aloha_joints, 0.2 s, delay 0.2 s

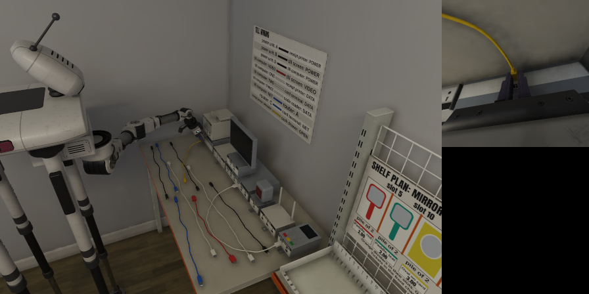R joints -63 80 88 41 -93 -61 25, 841 464 834, 41 -1 -91, 1 100 0, 11. Torso joints 662. Base. Camera 290 -1094 1850, 34 77 -55, 92 -40 0
[-1.105, 1.397, 1.542, 0.720, -1.616, -1.072, 0.442, 0.10, 0.662, 0.000, 0.000, 0.000]

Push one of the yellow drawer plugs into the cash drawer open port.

[-1.083, 1.392, 1.531, 0.693, -1.614, -1.045, 0.452, 0.00, 0.662, 0.000, 0.000, 0.000]
